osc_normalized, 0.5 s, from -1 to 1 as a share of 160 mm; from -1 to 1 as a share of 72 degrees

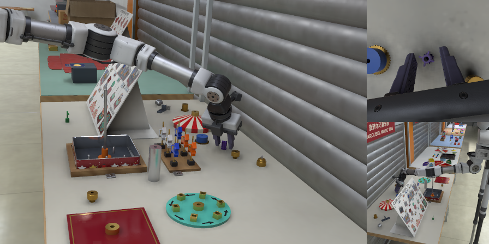R 971 6 22, 33 34 -88, 72 -70 0, 35. Base. Camera 443 -1183 509, 29 90 -31, 96 -29 7

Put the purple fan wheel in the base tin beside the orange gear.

[0.000, 0.000, 0.000, 0.000, 0.000, 0.000, 1.00, 0.000, 0.000, 0.000]
